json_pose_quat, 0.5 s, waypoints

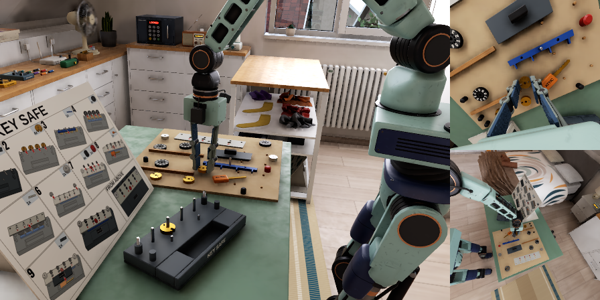R 502 165 40, 0 0 -100, -100 1 0, 28. Base. Camera 120 995 476, 33 -86 -40, -92 -38 5
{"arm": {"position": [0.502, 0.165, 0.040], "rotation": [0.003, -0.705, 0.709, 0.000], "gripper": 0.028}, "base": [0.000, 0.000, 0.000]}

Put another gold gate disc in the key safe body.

{"arm": {"position": [0.497, 0.200, 0.113], "rotation": [-0.001, -0.799, 0.601, 0.000], "gripper": 0.020}}
